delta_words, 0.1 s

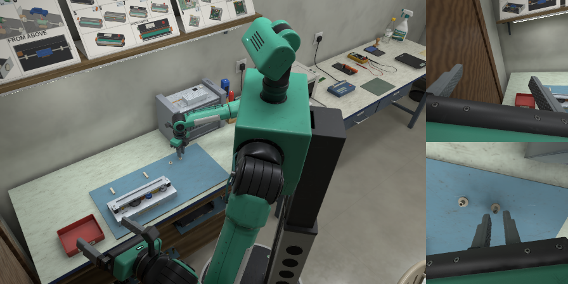R -145 1224 1293, 0 100 0, 53 0 85, 20. L -228 655 429, -80 7 59, 57 38 73, 110. Base. Camera 1278, 1 66 75, 100 -2 0

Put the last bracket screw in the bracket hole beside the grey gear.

R down 3 L right 0 tipaway 0 B500500500
